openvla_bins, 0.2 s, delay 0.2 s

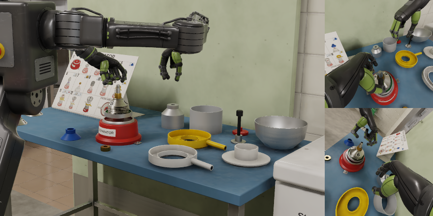R 32 -113 1792, -1 98 21, -69 -16 70, 38, tips 15 20 124, 24 74 125, 6 73 125, -10 40 66, -21 39 59. L -162 -84 1806, 37 92 -9, -63 18 -76, 27, tips 16 -18 107, 16 -76 108, 7 -43 72, -10 -40 63, -21 -39 56. Base. Camera 524, 1 -98 -22

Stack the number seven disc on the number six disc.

128 128 128 128 128 128 102 128 128 128 128 128 128 128 128 128 128 128 128 128 128 128 95 135 147 128 123 127 72 128 128 128 128 128 128 128 128 128 128 128 128 128 128 129 128 128 128
